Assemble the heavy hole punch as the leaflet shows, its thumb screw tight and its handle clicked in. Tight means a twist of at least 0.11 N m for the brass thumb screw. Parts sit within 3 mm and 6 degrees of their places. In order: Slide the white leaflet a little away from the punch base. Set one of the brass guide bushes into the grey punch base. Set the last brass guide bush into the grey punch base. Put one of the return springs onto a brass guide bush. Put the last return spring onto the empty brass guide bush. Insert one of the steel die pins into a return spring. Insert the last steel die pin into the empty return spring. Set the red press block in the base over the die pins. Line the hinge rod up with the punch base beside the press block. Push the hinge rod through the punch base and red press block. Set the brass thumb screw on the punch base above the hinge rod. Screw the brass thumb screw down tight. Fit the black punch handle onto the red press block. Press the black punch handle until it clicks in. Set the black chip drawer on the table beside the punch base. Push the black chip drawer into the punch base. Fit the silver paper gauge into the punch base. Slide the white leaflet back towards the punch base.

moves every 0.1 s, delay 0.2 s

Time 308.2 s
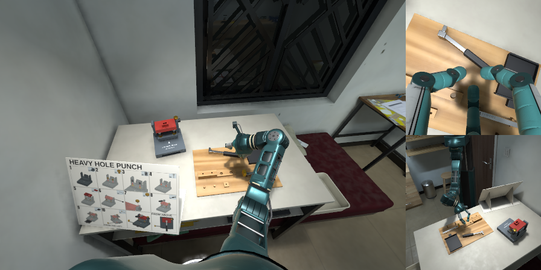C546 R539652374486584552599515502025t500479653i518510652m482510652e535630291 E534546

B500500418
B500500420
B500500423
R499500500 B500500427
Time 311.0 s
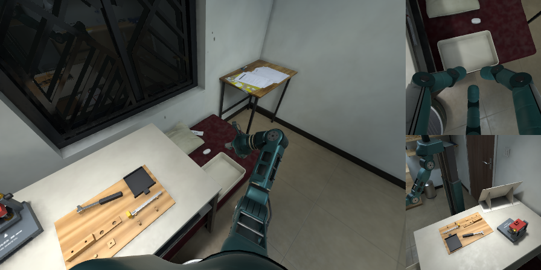C546 R538652374486584552599515502025t500479653i518510652m482510652e534630290 E534546

B504500503
B499500509
B499500519
B500500530
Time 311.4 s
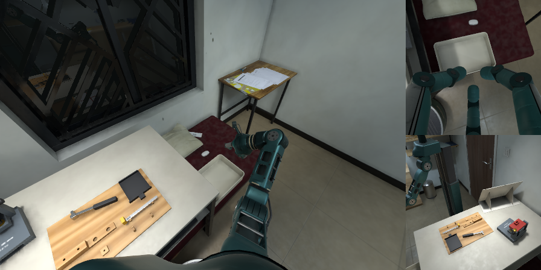C546 R538652375486584552599515502025t500479653i518510652m482510652e534630291 E534546

R500501502 B500500540
B500500548
R498500500 B500500555
B500500562
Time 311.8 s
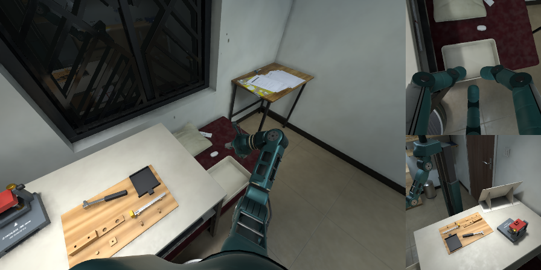C546 R538652374486584552599515502025t500479653i518510652m482510652e534630290 E534546

B500500569
B500500574
R500500501500499500500 B500500578
B500500581
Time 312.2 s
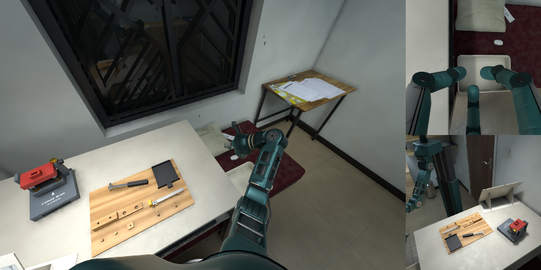C546 R538652375486584552599515502025t500479653i518510652m482510652e534630291 E534546

B500500583
R499500499 B500500583
B500500583
B500500582
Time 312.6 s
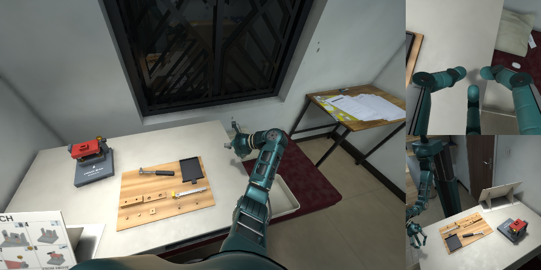C546 R538652375486584552599515503025t500479653i518510652m482510652e534630291 E534546

B500500579
B500500574
B500500568
B500500562
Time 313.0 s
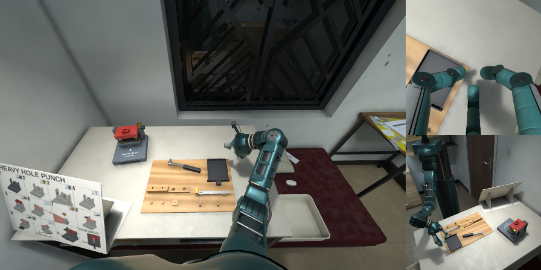C546 R538652375486584552599515503025t500479653i518510652m482510652e534630291 E534546

B500500556
R501500500 B500500548
B500500539
R502499500 B500500529
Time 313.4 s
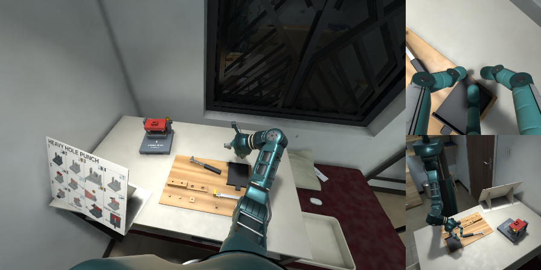C546 R538652375486584552599515503025t500479653i518510652m482510652e534630291 E534546

R502499499500501500500 B500500520
B500500511
B505500503
B516500499
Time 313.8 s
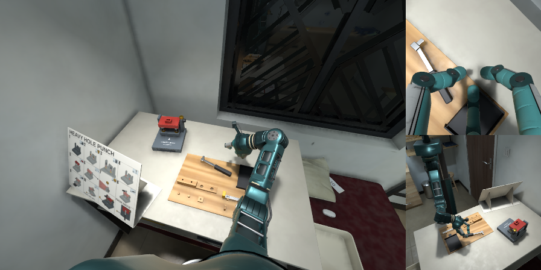C546 R538651374486584552599515502025t500479653i518510652m482510652e534630291 E534546

B527500499
B529500499
B520500499
R500500500
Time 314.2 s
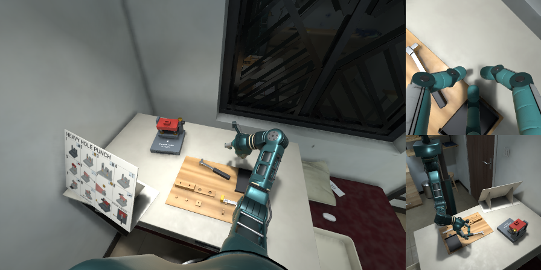C546 R538652374486584552599515502025t500479653i518510652m482510652e534630291 E534546

hold
hold
hold
hold
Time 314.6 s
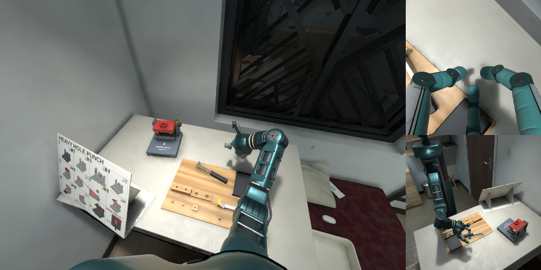C546 R539651375486584553599515502025t500479653i518510652m482510652e535630292 E534546

hold
hold
hold
R489504494497500501500
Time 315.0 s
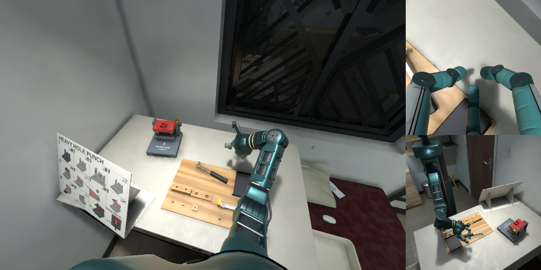C546 R538652374486584552599515502025t500479653i518510652m482510652e534630290 E534546

R480512491493499503500
R471518488490499504500
R465519486489499504500
R461520483488499504500
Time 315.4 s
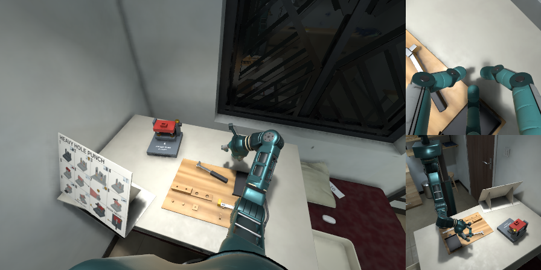C546 R531656371483588545598518501025t500479653i518510652m482510652e531632290 E534546

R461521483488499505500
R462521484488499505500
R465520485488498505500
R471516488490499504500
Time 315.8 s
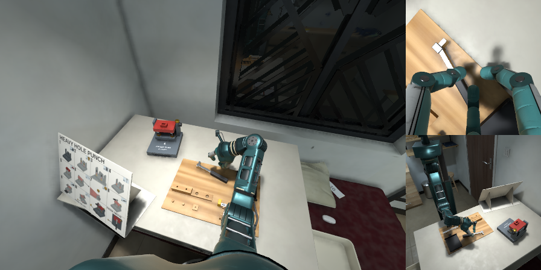C546 R515665364477593529597525499025t500479653i518510652m482510652e524636288 E534546

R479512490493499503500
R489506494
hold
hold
